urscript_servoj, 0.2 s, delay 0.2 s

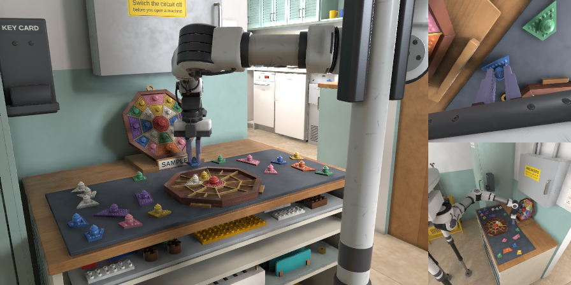R joints -64 94 109 82 83 73 8, 766 250 39, 0 0 -100, -40 -92 0, 15. Torso joints 653. Base. Camera -309 513 365, 93 -29 -24, -30 -95 -3
servoj([-1.1218, 1.6431, 1.8947, 1.4286, 1.4469, 1.2656, 0.1385])
rq_move(219)
set_torso([0.653])
set_base([0.000, 0.000, 0.0000])

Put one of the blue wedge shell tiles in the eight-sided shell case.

servoj([-1.1948, 1.7178, 1.8580, 1.5290, 1.4051, 1.2965, -0.0699])
rq_move(254)
